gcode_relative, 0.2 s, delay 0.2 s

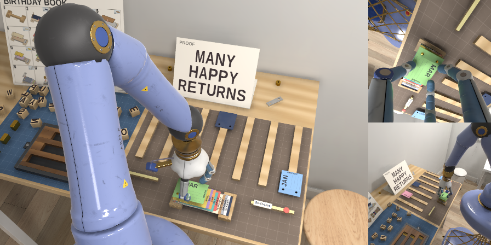R 373 3 62, 0 0 -100, 100 -1 0, 47, tips 0 -41 147, 22 15 149, -22 16 149. Base. Camera -57 -171 896, 58 24 -78, 30 -95 -7

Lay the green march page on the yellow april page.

G91 G1 X-0.4 Y-0.1 Z-5.5 A0.0 B0.0 C0.0 S32.0
